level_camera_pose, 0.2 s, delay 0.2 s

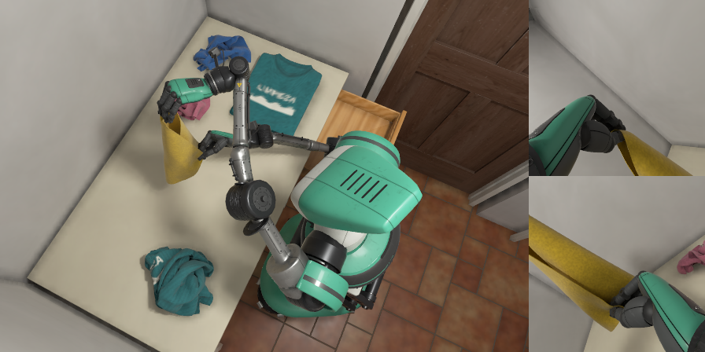R -190 1142 503, -68 8 -73, -73 1 69, 0, tips 13 42 124, 21 50 125, 2 46 125, -13 47 121, -27 49 109. L -244 873 507, -60 68 -42, 69 71 16, 0, tips 15 -42 124, 22 -52 126, 5 -45 124, -13 -47 121, -28 -49 109. Base. Camera 2187, 2 93 35, 100 -2 0
R453785376432508427427501569000t500500500i500500500m500500500r500500500l500500500 L439718377440568458569571516000t500500500i500500500m500500500r500500500l500500500 B500500500

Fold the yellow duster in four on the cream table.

R453785376432510428427500569000t507538478i497478488m503490494 L439718376440569459570570516000t505463479i497525488m500509496
